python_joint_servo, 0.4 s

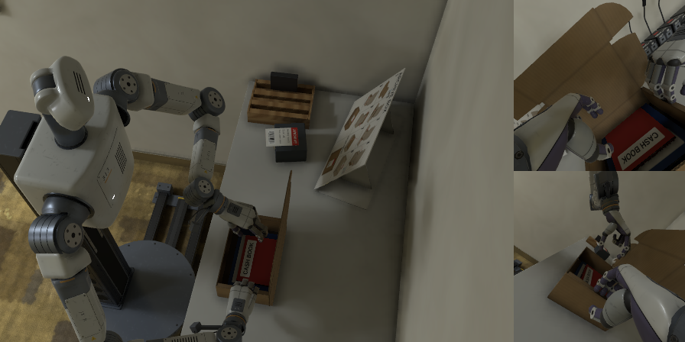R joints 23 37 -37 80 107 -66 -88, 473 -137 86, 1 43 -90, -1 90 43, 27, tips 15 26 124, 22 67 125, 4 68 126, -12 67 122, -28 69 109. L joints 38 32 -80 120 -10 -80 78, 471 36 152, 31 -4 -95, -94 13 -31, 57, tips 15 -11 124, 24 -83 126, 6 -83 125, -10 -40 66, -22 -39 59. Torso joints 769. Camera 686 -720 1793, -13 51 -85, 98 20 -3
right.servo_j([0.395, 0.646, -0.642, 1.404, 1.859, -1.160, -1.533])
right.gripper.move(0.027)
right.move_thumb(0.015, 0.026, 0.124)
right.move_index(0.022, 0.067, 0.125)
right.move_middle(0.004, 0.068, 0.126)
right.move_ring(-0.012, 0.067, 0.122)
right.move_little(-0.028, 0.069, 0.109)
left.servo_j([0.668, 0.553, -1.396, 2.088, -0.178, -1.392, 1.355])
left.gripper.move(0.057)
left.move_thumb(0.015, -0.011, 0.124)
left.move_index(0.024, -0.083, 0.126)
left.move_middle(0.006, -0.083, 0.125)
left.move_ring(-0.010, -0.040, 0.066)
left.move_little(-0.022, -0.039, 0.059)
torso.move(0.769)

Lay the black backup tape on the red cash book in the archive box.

right.servo_j([0.400, 0.641, -0.654, 1.387, 1.841, -1.159, -1.527])
right.gripper.move(0.024)
right.move_middle(0.004, 0.063, 0.125)
right.move_ring(-0.012, 0.067, 0.121)
left.servo_j([0.626, 0.726, -1.321, 2.184, -0.142, -1.468, 1.481])
left.gripper.move(0.043)
left.move_thumb(0.015, -0.018, 0.124)
left.move_index(0.024, -0.077, 0.125)
left.move_middle(0.006, -0.077, 0.125)
left.move_little(-0.021, -0.039, 0.059)
